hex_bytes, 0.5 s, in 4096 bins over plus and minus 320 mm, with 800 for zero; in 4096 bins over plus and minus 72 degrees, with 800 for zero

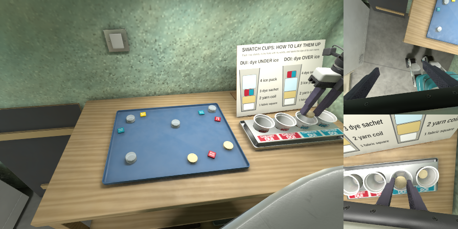R 525 392 436, 1 100 0, 99 -1 -14, 35. L -373 65 26, 0 100 0, 88 0 47, 128. Base. Head -28 43. Camera 491, 0 68 73, 100 0 0

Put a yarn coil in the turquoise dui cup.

7FE80485F80C7FC8009C4800800800800800800000800800800800800
